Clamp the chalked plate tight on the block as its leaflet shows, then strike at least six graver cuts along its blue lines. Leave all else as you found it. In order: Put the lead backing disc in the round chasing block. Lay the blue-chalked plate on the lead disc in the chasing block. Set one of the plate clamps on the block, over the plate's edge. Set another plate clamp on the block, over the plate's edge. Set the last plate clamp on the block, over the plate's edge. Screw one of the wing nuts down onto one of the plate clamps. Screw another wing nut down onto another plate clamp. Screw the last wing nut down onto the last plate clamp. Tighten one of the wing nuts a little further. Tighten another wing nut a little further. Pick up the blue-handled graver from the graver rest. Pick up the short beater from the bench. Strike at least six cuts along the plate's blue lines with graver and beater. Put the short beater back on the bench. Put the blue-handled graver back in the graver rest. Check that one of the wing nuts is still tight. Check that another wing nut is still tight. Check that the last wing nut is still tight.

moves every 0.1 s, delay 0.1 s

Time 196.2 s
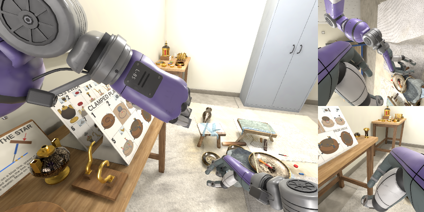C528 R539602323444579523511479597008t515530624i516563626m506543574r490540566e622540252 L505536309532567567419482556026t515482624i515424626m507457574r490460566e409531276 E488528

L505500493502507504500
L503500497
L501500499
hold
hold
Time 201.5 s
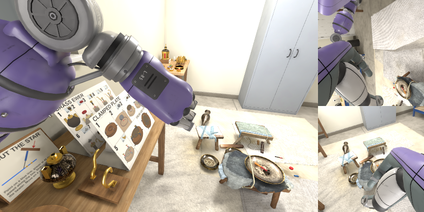C528 R620585309452575547575507565008t515530624i516563626m506543574r490540566e602586209 L507537311536566566427475564026t515482624i515424626m507457574r490460566e420543283 E488528

B501497502
B502495503
B502494504
B503493505
B503492507
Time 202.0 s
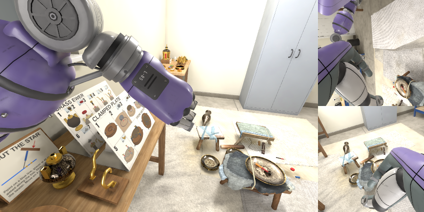C528 R620585309452575547575507565008t515530624i516563626m506543574r490540566e602586209 L507537311536566566427475564026t515482624i515424626m507457574r490460566e420543283 E488528

B504490508
B505488509
B506487510
B506485511
B506484512
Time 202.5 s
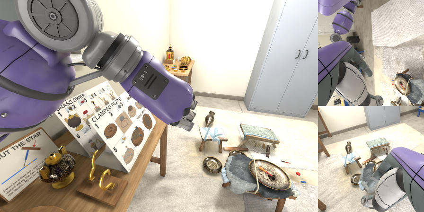C528 R620585309452575547575507565008t515530624i516563626m506543574r490540566e602586209 L507537311536566566427475564026t515482624i515424626m507457574r490460566e420543283 E488528

B507483513
B508482514
B508480515
B509479516
B509478517
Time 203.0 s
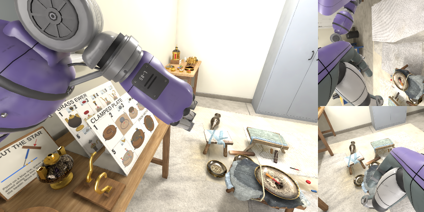C528 R620585309452575547575507565008t515530624i516563626m506543574r490540566e603586209 L507537311536566566427475564026t515482624i515424626m507457574r490460566e420543283 E488528

B510476518
B510475519
B511474520
B511473521
B512472522
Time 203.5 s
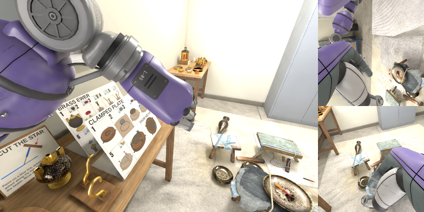C528 R620585309452575547575507565008t515530624i516563626m506543574r490540566e602586209 L507537311536566566427475564026t515482624i515424626m507457574r490460566e420543283 E488528

B513471523
B513469523
B513468524
B513468525
B514467525
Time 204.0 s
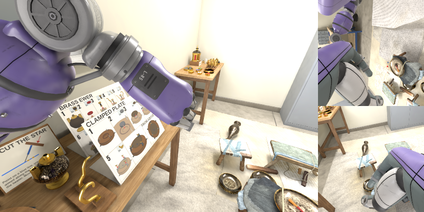C528 R620585309452575547575507565008t515530624i516563626m506543574r490540566e603586209 L507537311536566566427475564026t515482624i515424626m507457574r490460566e420543283 E488528

B515466526
B515465527
B515465527
B515464527
B516463528
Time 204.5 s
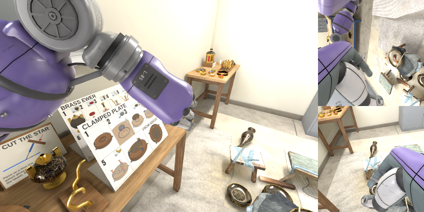C528 R620585309452575547575507565008t515530624i516563626m506543574r490540566e602585209 L507537311536566566427475564026t515482624i515424626m507457574r490460566e419543283 E488528

B516463529
B516462530
B517461530
B517461529
B517460530
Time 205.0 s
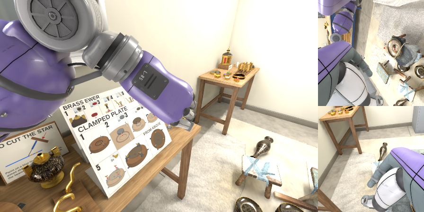C528 R620585309452575547575507565008t515530624i516563626m506543574r490540566e602585209 L507537311536566566427475564026t515482624i515424626m507457574r490460566e419543283 E488528

B517460531
B517460531
B517460531
B518459531
B518459531
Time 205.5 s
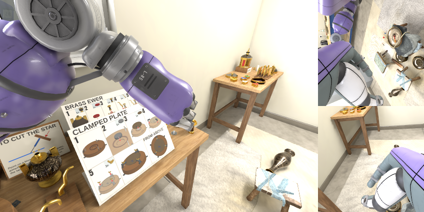C528 R620585309452575547575507565008t515530624i516563626m506543574r490540566e603586209 L507537311536566566427475564026t515482624i515424626m507457574r490460566e420543283 E488528

B518459532
B518459532
B517459532
B517459531
B518460531
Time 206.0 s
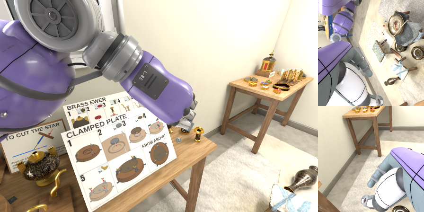C528 R620585309452575547575507565008t515530624i516563626m506543574r490540566e603586209 L507537311536566566427475564026t515482624i515424626m507457574r490460566e420543283 E488528

B518460531
B517460531
B517459531
B517460531
B517461530
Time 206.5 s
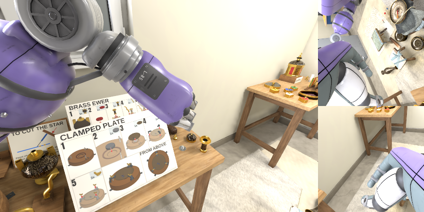C528 R620585309452575547575507565008t515530624i516563626m506543574r490540566e603586209 L507537311536566566427475564026t515482624i515424626m507457574r490460566e420543283 E488528

B517461530
B517462530
B516462529
B516462529
B516463528
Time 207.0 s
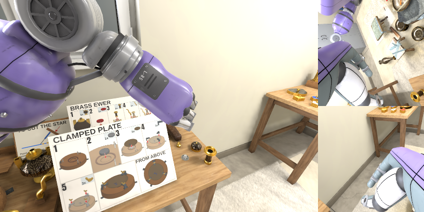C528 R620585309452575547575507565008t515530624i516563626m506543574r490540566e602585209 L507537311536566566427475564026t515482624i515424626m507457574r490460566e420543283 E488528

B515464528
R499500500 B515464527
B515465527
B514466526
B514467525
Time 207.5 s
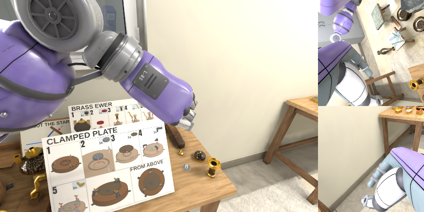C528 R620585309452575547575507565008t515530624i516563626m506543574r490540566e602586209 L507537311536566566427475564026t515482624i515424626m507457574r490460566e420543283 E488528

B513469524
B513470523
B513470523
B513471522
B512472522
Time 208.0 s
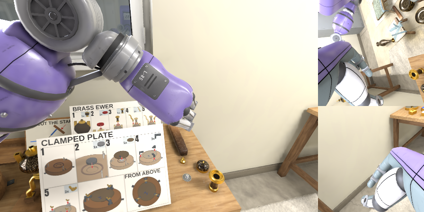C528 R620585309452575547575507565008t515530624i516563626m506543574r490540566e603586209 L507537311536566566427475564026t515482624i515424626m507457574r490460566e420543283 E488528

B511473521
L499500499 B510475519
B510476518
B510477518
B509478517
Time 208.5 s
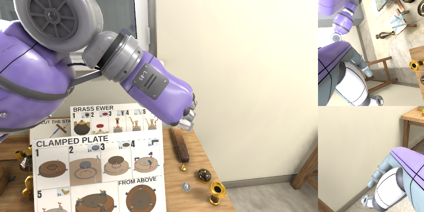C528 R620585309452575547575507566008t515530624i516563626m506543574r490540566e602586209 L507537311536566566427475564026t515482624i515424626m507457574r490460566e420543283 E488528

B508479516
B508480515
B508482514
B507483513
B506485512
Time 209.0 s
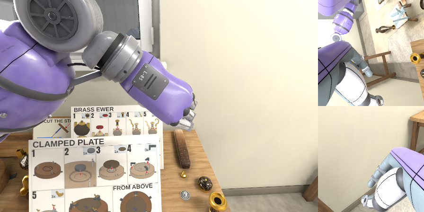C528 R620585309452574547575507566008t515530624i516563626m506543574r490540566e602586209 L507537311536566566427475564026t515482624i515424626m507457574r490460566e419543283 E488528

B506486510
B505487509
B504489508
B504491507
B503492506
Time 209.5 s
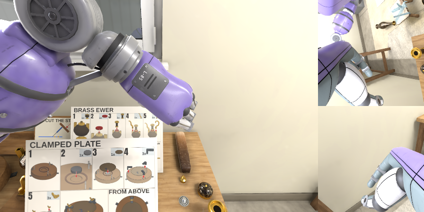C528 R620585309452575547575507566008t515530624i516563626m506543574r490540566e602586209 L507537311535566566427475564026t515482624i515424626m507457574r490460566e419543283 E488528

B503494505
B502495504
B501496503
hold
B501499502
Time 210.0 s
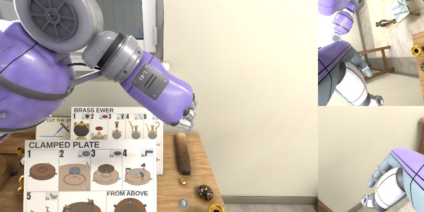C528 R620585309452575547575507566008t515530624i516563626m506543574r490540566e602586209 L507537311536566566427475564026t515482624i515424626m507457574r490460566e420543283 E488528

B500498507
B500496518
B500493529
B500490540
B499487549
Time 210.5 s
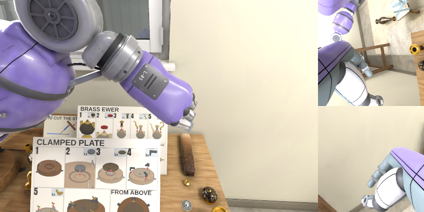C528 R620585309452574547575507565008t515530624i516563626m506543574r490540566e603586209 L507537311536566566427475564026t515482624i515424626m507457574r490460566e420543283 E488528

B499485557
B499483564
B500482570
B500481575
B500481577
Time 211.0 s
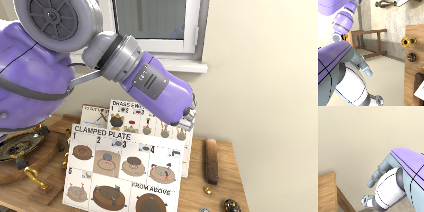C528 R620585309452575547575507566008t515530624i516563626m506543574r490540566e603586209 L507537311536566566427475564026t515482624i515424626m507457574r490460566e420543283 E488528

B500481578
B500481577
B499481576
B499481573
B500483567
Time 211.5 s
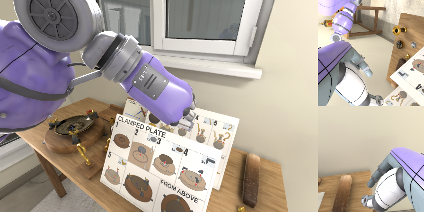C528 R620585309452575547575507566008t515530624i516563626m506543574r490540566e603586209 L507537311536566566427475564026t515482624i515424626m507457574r490460566e420543283 E488528

B500485560
B500487553
B499489543
B499491535
B500494524
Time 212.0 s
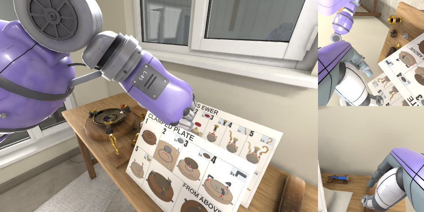C528 R620585309452575547575507565008t515530624i516563626m506543574r490540566e603586209 L507537311536566566427475564026t515482624i515424626m507457574r490460566e420543283 E488528

B500497512
hold
hold
hold
hold
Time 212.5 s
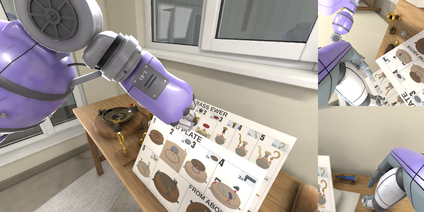C528 R620585309452575547575507565008t515530624i516563626m506543574r490540566e603586209 L507537311536566566427475564026t515482624i515424626m507457574r490460566e420543283 E488528

hold
hold
hold
E491501
E467507
E434514
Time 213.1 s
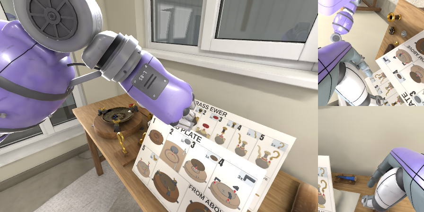C528 R619585310452574546575507566008t515530624i516563626m506543574r490540566e603586210 L506537311535566566427475563026t515482624i515424626m507457574r490460566e419543283 E488528

E406520
E395522
E404520
E432514
hold
